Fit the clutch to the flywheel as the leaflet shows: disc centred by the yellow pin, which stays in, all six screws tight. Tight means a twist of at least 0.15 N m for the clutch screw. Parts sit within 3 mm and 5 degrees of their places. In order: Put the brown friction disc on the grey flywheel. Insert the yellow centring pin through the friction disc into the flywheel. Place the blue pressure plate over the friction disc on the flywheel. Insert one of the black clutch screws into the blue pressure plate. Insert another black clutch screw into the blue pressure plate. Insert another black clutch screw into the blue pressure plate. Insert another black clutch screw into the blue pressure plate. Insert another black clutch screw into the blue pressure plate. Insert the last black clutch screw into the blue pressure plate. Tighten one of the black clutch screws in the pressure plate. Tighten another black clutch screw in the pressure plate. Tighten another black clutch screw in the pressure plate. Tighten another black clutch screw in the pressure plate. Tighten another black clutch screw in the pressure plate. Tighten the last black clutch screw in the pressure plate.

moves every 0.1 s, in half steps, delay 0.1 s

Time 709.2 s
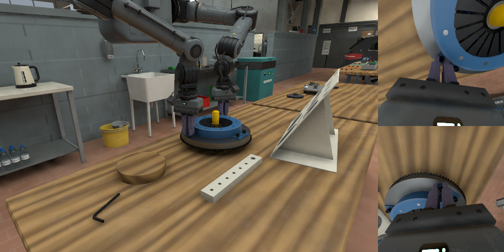C519 R501573438500600501410499544012e447466405 L538573482500600500402500481012e571467537

R497498503498582499500 L504500500500582500500
R497500503500596500500e488520497 L505500498500594500500e497470486
R497500503501590498500 L503500497500588500500
R497500501500556500500 L503500499500556500500
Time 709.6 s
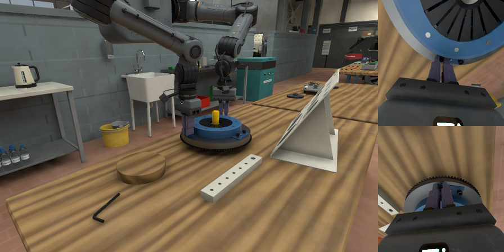C519 R500573439500600500448500585011e445469405 L539573482500600500407500536011e571463535

hold
L500500500500506500500
hold
hold
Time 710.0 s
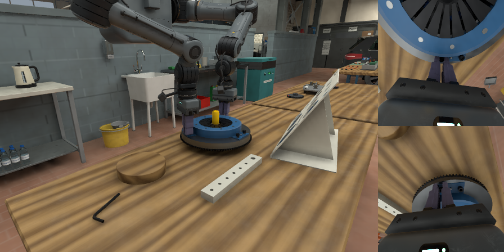C519 R500573439500600500462500593011e444471405 L540573482500600500414500551011e571461534

R499500502500534500500 L501500498500534500500
R498500504500566500500 L502500496500566500500
R500500504500576500500e497516503 L502500496500576500500
R500500504500572500500 L502500496500570500500
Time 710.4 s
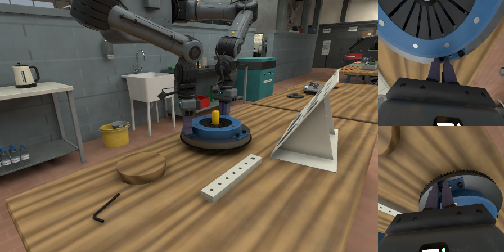C519 R500573440500600500492500600012e443473405 L540573481500600500434500575012e570460533

R501500503500544500500 L503500499500544500500
R500500500500516500500
hold
hold
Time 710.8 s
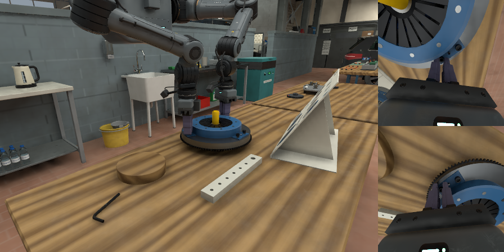C519 R500573440500600500520500598012e442475405 L540573481500600500456500590011e570457531

R498500499500500500515 L500500500500500500514
R498500499500500500505 L500500500500500500505
hold
hold
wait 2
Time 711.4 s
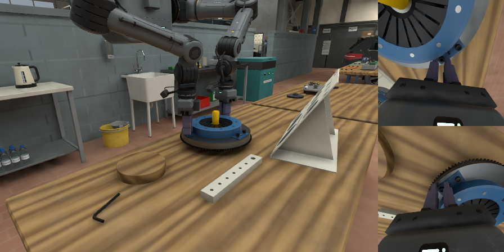C519 R500573440500600500520500598017e442475405 L540573481500600500456500590017e570457531

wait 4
R502500501
hold
hold
R501494503 L500494500
R501488503500498500500 L502488501500498500500
R502480501500490500500 L505478498500490500500
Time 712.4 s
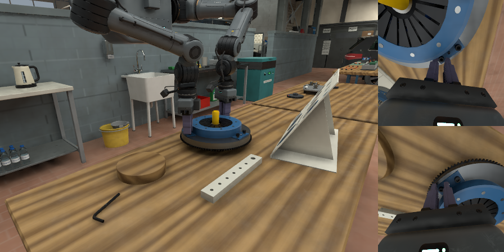C519 R500572440500600500519500598017e442475405 L540572481500600500456500590017e570457531

R499472502500478500500 L509472493500478500500
R498468504500458500500e508456492 L520468484500456500500
R497468507500436500500e514440493 L529468478500434500500
R498470510500418500500e514448497 L537470468500416500500
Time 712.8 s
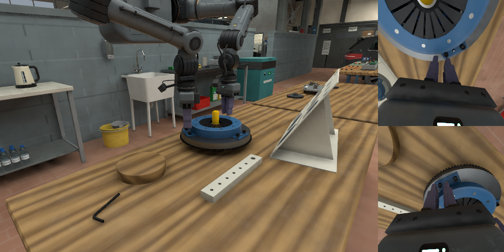C519 R500566441500600500495500600017e443469404 L543566479500600500435500576017e571455533

R497474512500406500500 L538474462500404500500
R497478512500402500500 L535478458500398500500
R496482514500400500500 L530482454500396500500
R497488512500400500500e512472503 L526490450500396500500
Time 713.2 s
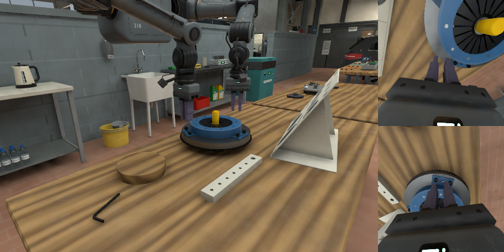C519 R499561443501600500438500578017e446460404 L551561471500600500402500522017e571456533

R497494512500400500500e513478505 L520494448500398500500e481516468
R497498512500400500500e507488503 L514498447500396500500
R499500513500400500500 L510498446500396500500
R497502512499400502500 L503504447500396500500
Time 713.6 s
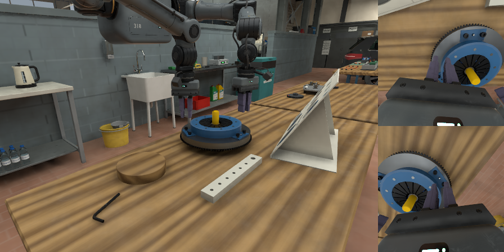C519 R499559446500600500400500503017e448456405 L556559458499600500422499437017e567461526

R497498512500400500500 L499498445501398498500e463516454
R499500513500400500500 L492500447501398498500e459496448
R500500511500402500500 L488500447500398500500e458484450
R500500511500412500500 L487500453500408500500e460492457
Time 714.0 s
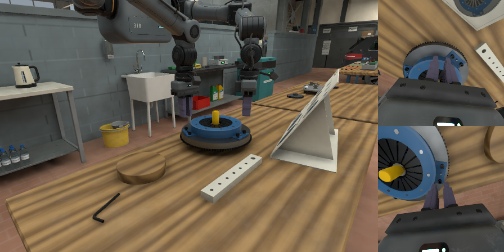C519 R498559449500600500420500440017e452452407 L555559448500600500480500402017e559464516

R498500510500424500500 L486500461499422497500e466498464
R499500506500444500500 L488500473499444497500e474498474
R500500504500466500500 L494500484500466500500e483500484
R501500503500484500500 L499500493500484500500
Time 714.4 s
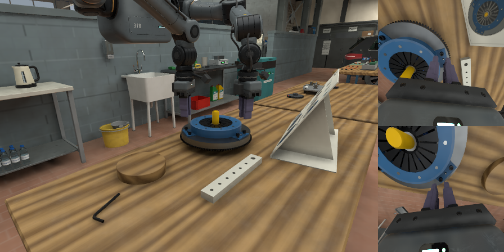C519 R498559451499600500468499405017e455448408 L552559439500600500541500409017e551463508

hold
hold
L500500500500500500500
R500500500500494500483 L500500500500494500483
R500504500503462499500 L500504500500462500500
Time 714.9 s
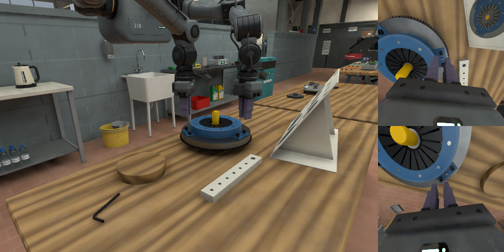C519 R498559451499600500472499404017e455448409 L552559439500600500544500410017e550463507

R498508499503428499500 L504510500500426500500e496510498
R498512499500408500500 L503514499500406500500e494514498
R498516499500396500500e508504506 L503514499500398500500e494516498
R498516499500394500500e500514500 L502518501500394500500e494518499
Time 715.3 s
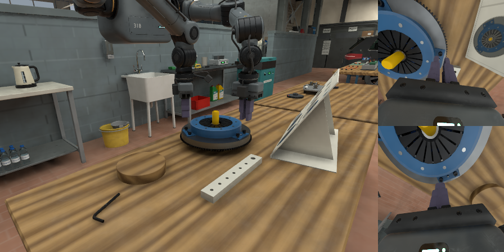C519 R498561451500600500519500402000e456446410 L552561438500600500581500441005e549466507

R498516499500394500500e499520497 L501518498500392500500e491522501
R497518501500392500500e504516502 L500518500500392500500
R497520501500392500500e499516497 L502518501500394500500
R500520500501396498500e495522496 L500520500500396500500
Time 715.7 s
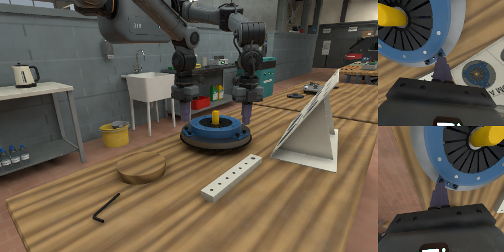C519 R497565451499600500585501447000e457449410 L552565438500600500598500520000e548470506

R503520499500400500500e501516498 L498520499500400500500
R502518501500414500500e510506507 L496518500500414500500
R506514501500430500500 L497514503500430500500
R504510500500454500500 L498512504500454500500
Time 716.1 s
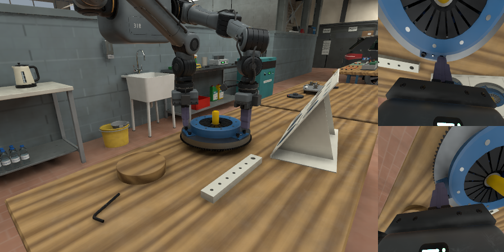C519 R498569451500600500598500518000e457453410 L552569438500600500559500581000e545476506

R500508500 L500508500
R500508500500538500500 L500508500498538499500
R500508500500590500500 L498508499500592500500
R500508500500612500500 L500508500500614500500
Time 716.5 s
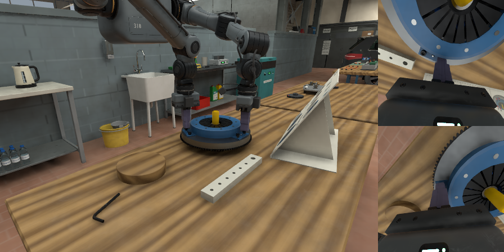C519 R498571451500600500597500526000e458454411 L552571438500600500552500585000e545478507

R500508500500618500500 L500508500500618500500
R499508502500620500500 L502508501500618500500e501478494
R499508502500620500500 L502508501498618499500
R499508502500618500500 L502508501498618499500
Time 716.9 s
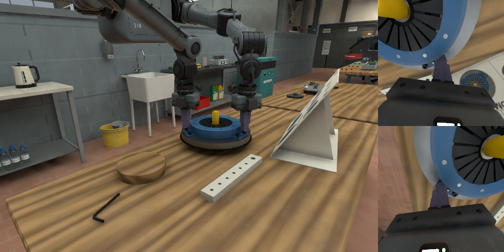C519 R498571451499600500582501443000e454461408 L552571438500600500599500514000e545474506

R499508502500618500500 L502508501501618498500
R501508503500618500500e488524497 L502508501501618498500
R502508501500618500500e494516499 L503508499498618499500
R502508501500618500500e491524501 L503508499498618499500
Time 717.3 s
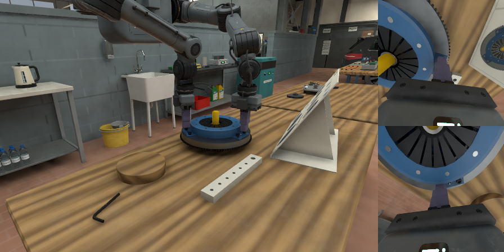C519 R498571451499600500519500402000e451467407 L552571439500600501581501441000e546469504

R502508501500618500500e486528498 L503508499498618499500
R502508501500620500500e487532501 L503508499498618499500
R502508501498620499500e487530501 L500508500498618499500e497490492
R502508501498618499500e488526502 L501508498498618499500e498504499
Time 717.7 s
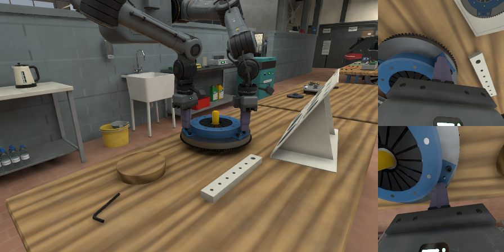C519 R498571451499600501427500431000e448472407 L552571439499600500494500400000e545463503

R502508501501618498500e496508500 L501508498498618499500e498508499
R502508501501620498500e496508500 L501508498498620499500e498506499
R502508501500618500500e501502503 L501508498500618500500e496506500
R502508501500618500500e501504503 L501508498500618500500e496506500
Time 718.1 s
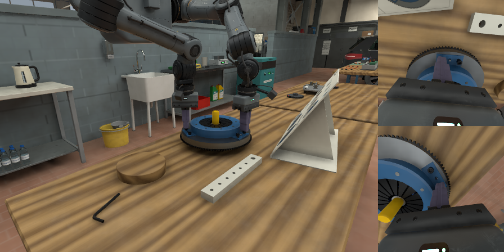C519 R498571451500600500400500503000e446474407 L552571439500600500425500434000e545462503

R502508501500618500500e500502500 L501508498498618499500e500504500
R502508501501618498500e500504500 L501508498498618499500e498506504
R502508501500618500500e496506500 L501508498500618500500e497506501
R502508501500618500500e499510502 L500508500499618502500e500506500
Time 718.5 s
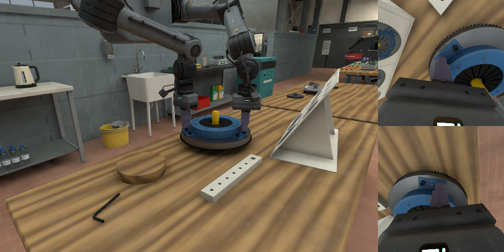C519 R498571451500600500448500586000e447474407 L552571439500600501404500527000e545463502

R502508501498618499500e504500502 L500508500499618502500e500504500
R502506501498618499500e499504502 L500506500498618499500e500490496
R502504501501610498500 L500504500498610499500
R502502501501570498500 L500502500500570500500
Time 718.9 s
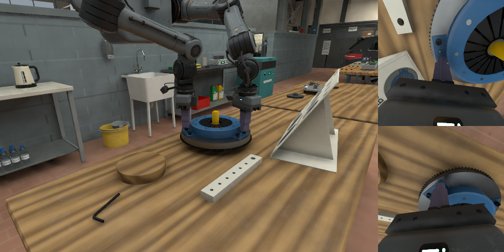C519 R498571451500600499523501597000e447474407 L552571439500600500450500587000e545461502

R500502500500526500500
hold
hold
R500498500501452498500e503484497 L501498498500452500500
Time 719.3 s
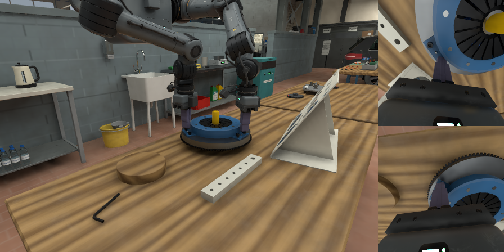C519 R498571451499600500561501579000e446476407 L552571439500600500490500599000e544459501

R498494499501402498500 L503494499500402500500e511534509
R498494499500384500500 L503494499500386500500
R500498500500384500500 L502498501500384500500
R502500501500384500500e514474502 L500500500500384500500
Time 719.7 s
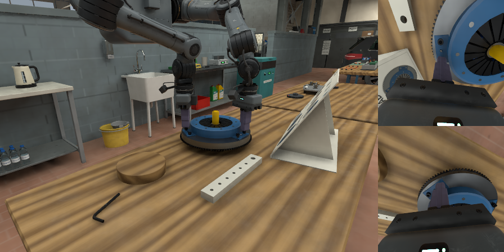C519 R498570451500600500507500600000e447472407 L552570438500600500437500577000e546464503

R500500500500382500500 L500502500500384500500
R500500500500382500500e514470502 L500502500500384500500
R497500501500384500500 L500502500500384500500
R500500500500384500500 L500500500500384500500
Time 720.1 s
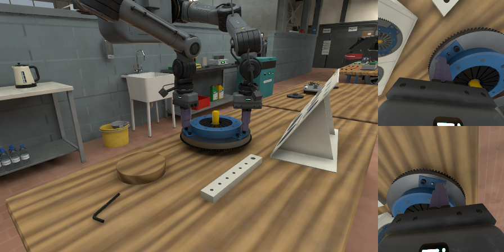C519 R498570451500600500426500568000e450466407 L552570438500600500400500499000e546470505

R500500500500384500500e517468505 L500500500500384500500
R500500500500384500500 L500500500500384500500
R500500500500384500500 L500500500500384500500
R500500500500384500500e519472510 L499502502502384501500
